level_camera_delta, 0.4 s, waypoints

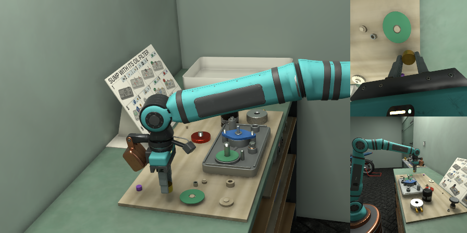R -93 722 1143, 0 100 0, -22 0 -98, 33. Camera 788, -4 41 91, 100 10 0

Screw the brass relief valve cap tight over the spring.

R560450600500433500467
